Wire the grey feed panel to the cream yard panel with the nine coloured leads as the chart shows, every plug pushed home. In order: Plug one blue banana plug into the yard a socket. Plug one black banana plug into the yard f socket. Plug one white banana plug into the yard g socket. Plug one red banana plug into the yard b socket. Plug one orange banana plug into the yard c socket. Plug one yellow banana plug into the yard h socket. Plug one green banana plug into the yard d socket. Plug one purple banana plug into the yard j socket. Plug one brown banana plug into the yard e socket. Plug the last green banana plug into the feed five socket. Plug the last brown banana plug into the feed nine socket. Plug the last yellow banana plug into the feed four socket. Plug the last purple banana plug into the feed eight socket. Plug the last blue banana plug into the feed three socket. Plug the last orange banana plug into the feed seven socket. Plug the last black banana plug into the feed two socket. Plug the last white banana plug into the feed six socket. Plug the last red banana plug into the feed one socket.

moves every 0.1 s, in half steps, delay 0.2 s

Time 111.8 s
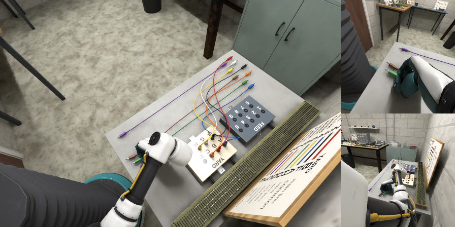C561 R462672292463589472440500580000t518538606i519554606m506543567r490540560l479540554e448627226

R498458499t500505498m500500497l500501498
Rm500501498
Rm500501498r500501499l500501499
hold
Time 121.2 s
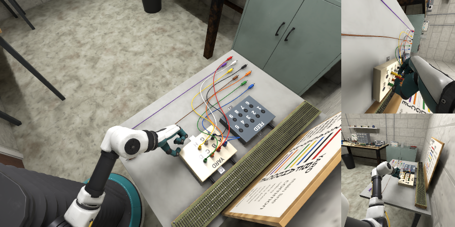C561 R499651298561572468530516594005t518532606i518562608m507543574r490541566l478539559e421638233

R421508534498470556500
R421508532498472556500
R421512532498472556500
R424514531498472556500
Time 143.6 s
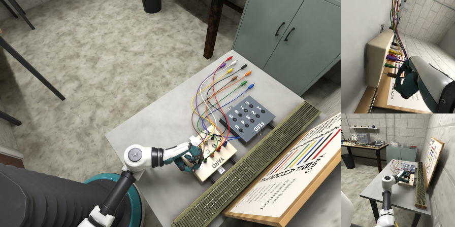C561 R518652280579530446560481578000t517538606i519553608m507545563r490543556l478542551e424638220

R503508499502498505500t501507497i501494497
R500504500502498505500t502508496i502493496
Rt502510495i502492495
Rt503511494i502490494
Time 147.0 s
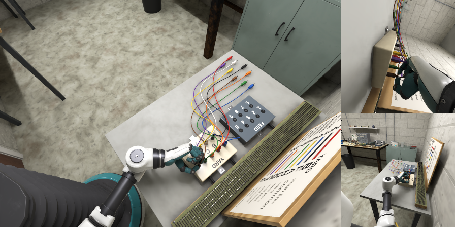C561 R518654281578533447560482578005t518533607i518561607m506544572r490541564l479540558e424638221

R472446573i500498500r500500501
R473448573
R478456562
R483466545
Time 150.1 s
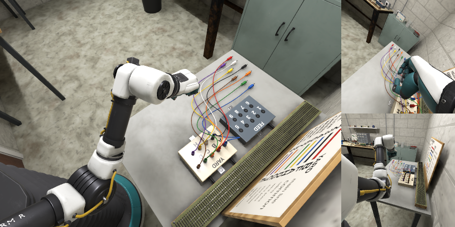C561 R499617339495598518569490572005t518533607i518562608m506544574r490541566l478539559e444616263

R432432532521468528500
R444450520515472521500
R458464513511480515500
R476480505507488509500
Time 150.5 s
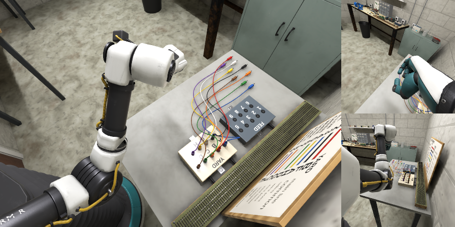C561 R485602348469591528554492584005t518533607i518562608m506544574r490541566l478539559e448611266

R488490502
hold
hold
B501501498
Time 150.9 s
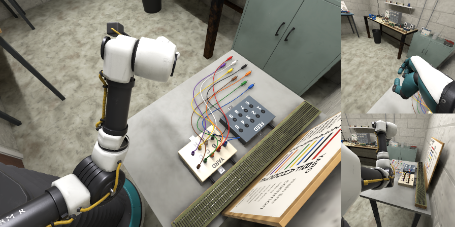C561 R481599349462588529548492588005t518533607i518562608m506544574r490541566l478539559e449610265

B502505493
B504512485
B507519476
B510525468
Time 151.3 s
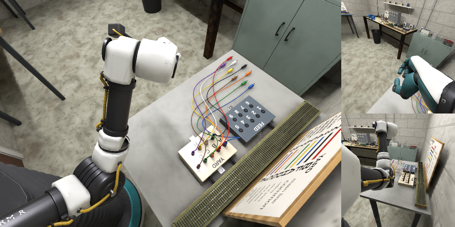C561 R482599348462588530550492586005t518533607i518562608m506544574r490541566l478539559e448610265

B513531460
R497498501 B516536453
B518541446
B520546439
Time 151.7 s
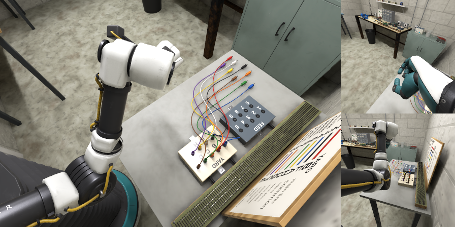C561 R484599346465588533557492581005t518533607i518562608m506544574r490541566l478539559e444610266

B523551433
B524553429
B526557424
B527559422
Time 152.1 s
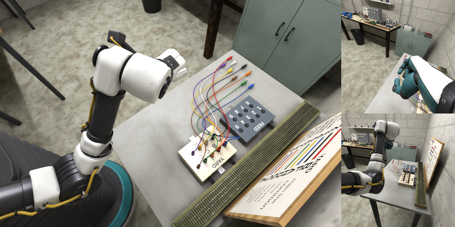C561 R489599337473588540573492568005t518533607i518562608m506544574r490541566l478539559e432610268

B529562417
B530564415
B530564415
B530564415
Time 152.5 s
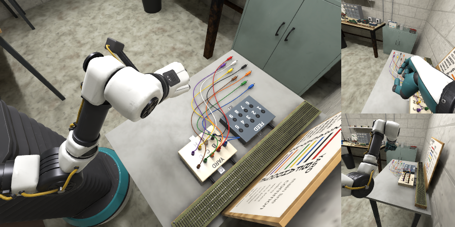C561 R492599327483588545587492548005t518533607i518562608m506544574r490541566l478539559e421610273

B530563415
B530563415
B529562418
B528560420
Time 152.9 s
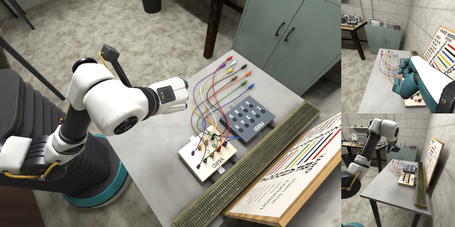C561 R493599317495588548596492525005t518533607i518562608m506544574r490541566l478539559e411610281

B526557425
B524553430
B522550434
B520544440
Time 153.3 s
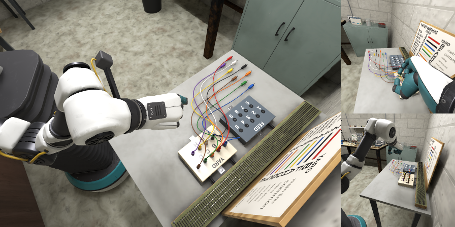C561 R492599307506588548600492503005t518533607i518562608m506544574r490541566l478539559e404610291

B518541446
B515535453
B512530461
B510524469
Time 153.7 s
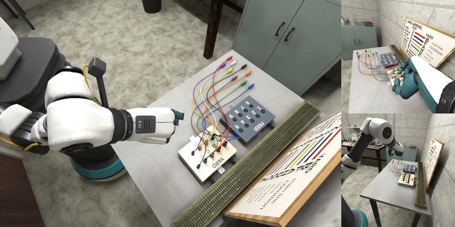C561 R490599300513588546599492487005t518533607i518562608m506544574r490541566l478539559e400610298

B507518477
B504511485
B502505493
B501503498
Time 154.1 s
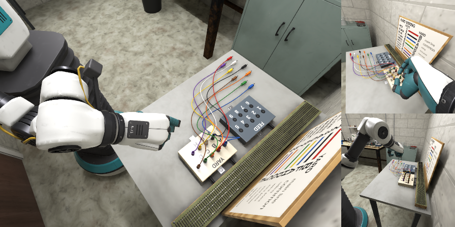C561 R489599297517588545598492480005t518533607i518562608m506544574r490541566l478539559e398610302

B502506498
B504511495
B506516493
B507521491
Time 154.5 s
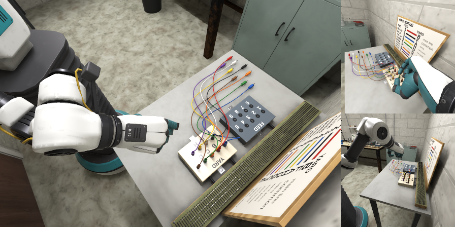C561 R488599297517588545597492479005t518533607i518562608m506544574r490541566l478539559e399610304

B508525489
B510530486
B512534484
B513539482
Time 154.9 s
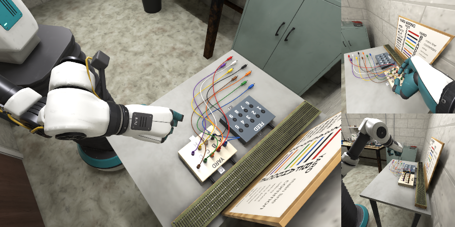C561 R492599303519588544597492476005t518533607i518562608m506544574r490541566l478539559e402610313

B515543481
B516546480
B518550477
B519554475
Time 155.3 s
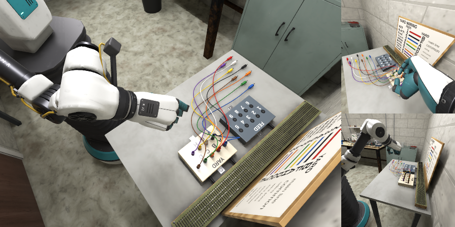C561 R496599311521588543595492471005t518533607i518562608m506544574r490541566l478539559e408610326

B520557474
B521560473
B522563472
B523565470
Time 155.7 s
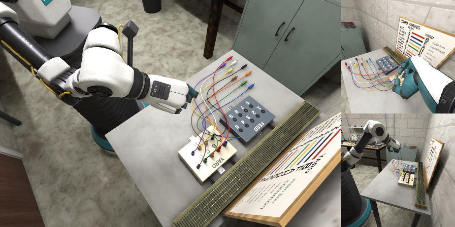C561 R503599322524588541593492463005t518533607i518562608m506544574r490541566l478539559e416610343

B524567469
B525569469
B525571468
B525572467
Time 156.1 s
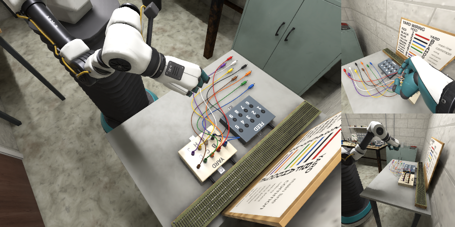C561 R513599334528588539589492455005t518533607i518562608m506544574r490541566l478539559e428610362

B526572467
B527573467
B526572467
B526572467
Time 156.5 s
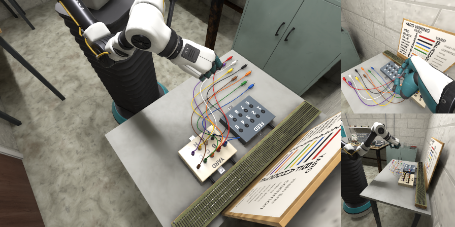C561 R525599346531588536584492447005t518533607i518562608m506544574r490541566l478539559e443610382

B526572467
B525571468
B525571468
B524569469
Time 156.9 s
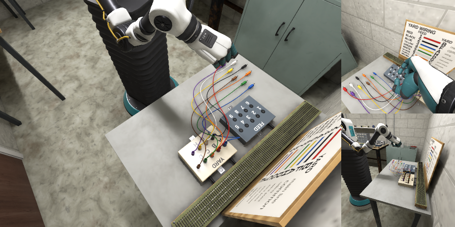C561 R537599356535588533579492439005t518533607i518562608m506544574r490541566l478539559e459610401

B524568469
B524566470
B523563471
B521561472
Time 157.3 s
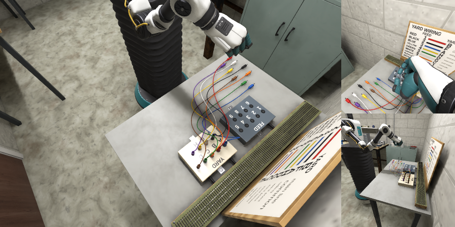C561 R550599366538588530573492432005t518533607i518562608m506544574r490541566l478539559e476610416

B520557474
B519554476
B517550477
B516547479
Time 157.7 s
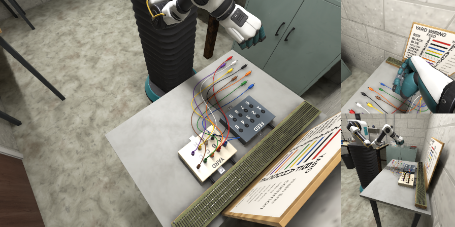C561 R562599372540588527567492427005t518533607i518562608m506544574r490541566l478539559e492610429

B515544480
B514539482
B512535484
B511531486
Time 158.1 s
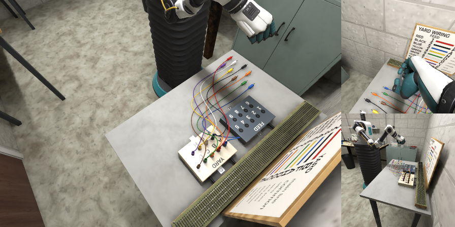C561 R571599376541588524563492423005t518533607i518562608m506544574r490541566l478539559e504610437

B509526488
B507521490
B505517493
B504512495
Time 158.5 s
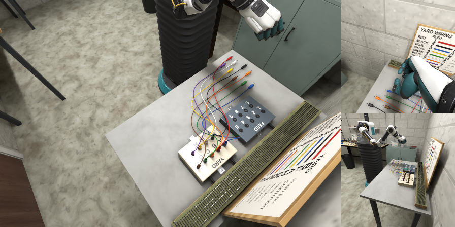C561 R577599379542588523560492421005t518533607i518562608m506544574r490541566l478539559e512610442

B502507497
hold
hold
hold
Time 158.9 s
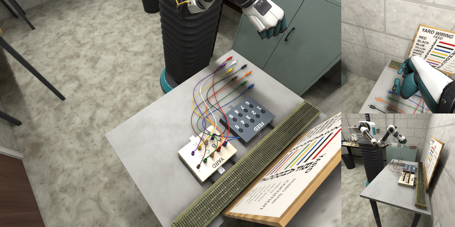C561 R578599380542588522559492420005t518533607i518562608m506544574r490541566l478539559e514610443

hold
hold
hold
hold
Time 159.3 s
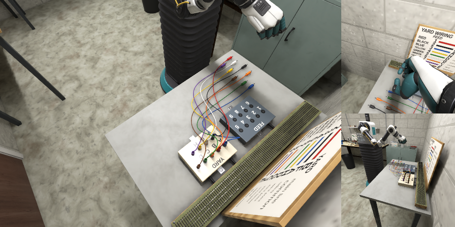C561 R578599379542588522559492420005t518533607i518562608m506544574r490541566l478539559e515610444

hold
hold
R500498504
R501506503e498508499
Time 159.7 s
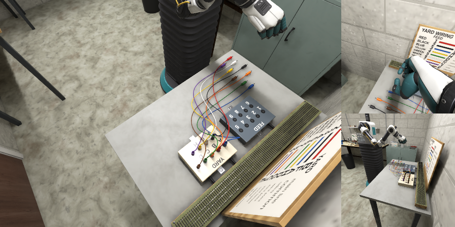C561 R578599380542588522559492420005t518533607i518562608m506544574r490541566l478539559e515610444

R503518503e499522497
R501534503e497538497
R500546504e497550497
R499554502e494556498
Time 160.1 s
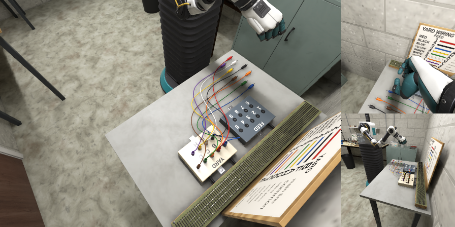C561 R578603380542588522559492420005t518533607i518562608m506544574r490541566l478539559e515614444

R501556503e494556498
R501550503e497552497
R500542504e498548495
R500536504e499546493
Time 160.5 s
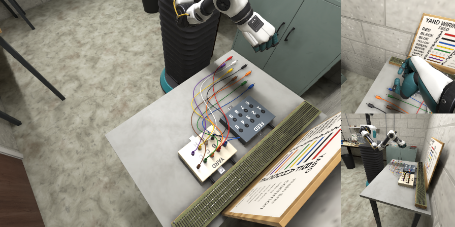C561 R578615379542588522559492420005t518533607i518562608m506544574r490541566l478539559e514625444

R500538504e499546493
R501540503e499546493
R499538502e497546492
R499540502e497546492
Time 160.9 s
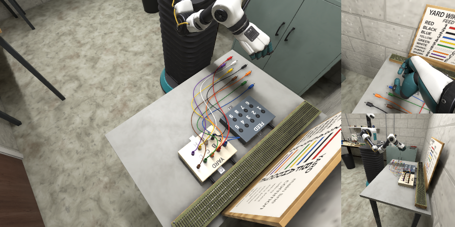C561 R578624380542588522559492420005t518533607i518562608m506544574r490541566l478539559e514635443

R499538502e497546492
R501538503e499546493
R500536504500500500500e499546491
R500538504e498548490
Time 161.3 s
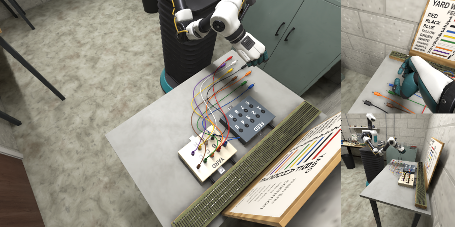C561 R578632379542588522559492420005t518533607i518562608m506544574r490541566l478539559e514644442

R500532504e499546487
R500518504e501536487
Re500518489
hold
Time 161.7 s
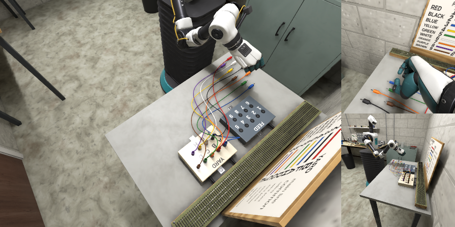C561 R578639380542588523559492420005t518533607i518562608m506544574r490541566l478539559e514653440

hold
hold
hold
hold
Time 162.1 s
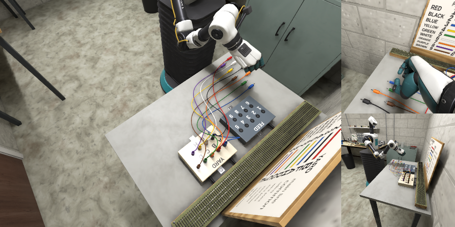C561 R578638380542588522559492420005t518533607i518562608m506544574r490541566l478539559e515653439

R499518502
R499542502501500503500
R497578501505500504500
R497602501507500505500
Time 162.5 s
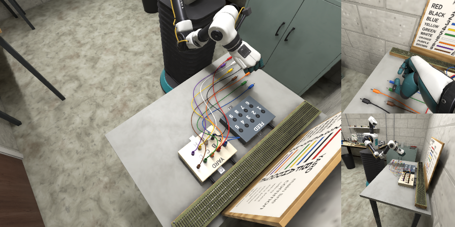C561 R578642380542588523559492420005t518533607i518562608m506544574r490541566l478539559e514655441

R497610501508500506500
R499596502507502505500
R501570503503502503500
R501552503
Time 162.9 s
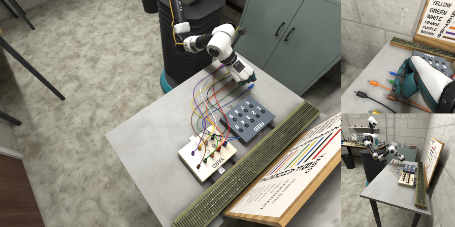C561 R577662379539588527560499420005t518533607i518562608m506544574r490541566l478539559e511661446

R499526502499500502500
hold
hold
hold
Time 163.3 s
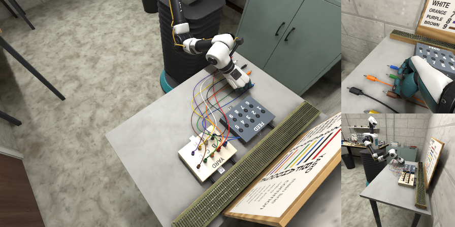C561 R577670379538588528559500419005t518533607i518562608m506544574r490541566l478539559e510663449

R501506503
R500516500
R499524502
R499522502
R499518502
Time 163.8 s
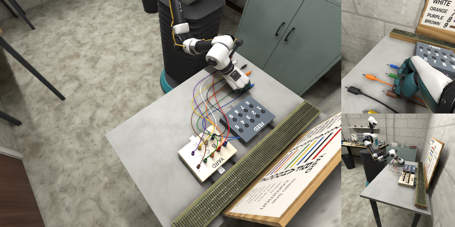C561 R577672379538588527559500419005t518533607i518562608m506544574r490541566l478539559e510664450

R501512503
hold
R501510503502500501500t499500500
hold
